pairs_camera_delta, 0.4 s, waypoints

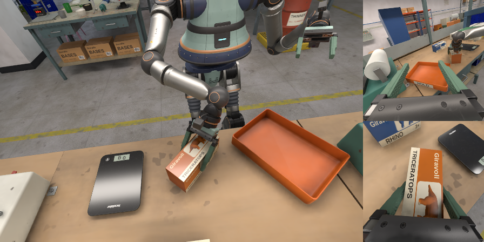R 36 133 585, -32 90 31, -77 -43 47, 80. L 443 -222 569, -42 79 -45, -86 -20 47, 80. Camera 1377, -10 -67 -74

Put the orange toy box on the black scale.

R: position x=+0 y=+0 z=+0 rotation rx=-0.5 ry=+0.1 rz=-0.1 grip=-3 | L: position x=+0 y=+0 z=+0
